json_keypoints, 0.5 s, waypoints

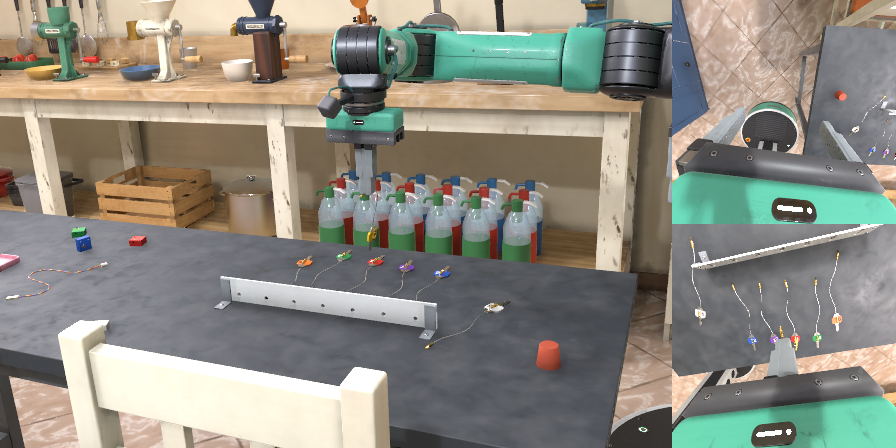R 485 -556 162, -1 -1 -100, 12 -99 1, 0. L 622 -32 242, 0 0 -100, 0 -100 0, 110. Camera 1494 23 506, -80 -51 -33, -52 85 -6
{"right": {"points": [486.0, -554.5, 282.1, 483.6, -545.7, 162.0, 486.1, -565.6, 162.2]}, "left": {"points": [621.8, -32.0, 362.4, 621.8, -96.9, 242.3, 621.5, 33.1, 242.4]}}

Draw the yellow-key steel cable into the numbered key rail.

{"right": {"points": [485.4, -550.6, 281.7, 482.5, -540.9, 161.7, 485.0, -560.8, 161.7]}, "left": {"points": [622.0, -32.3, 362.2, 622.1, -97.2, 242.2, 621.8, 32.8, 242.3]}}
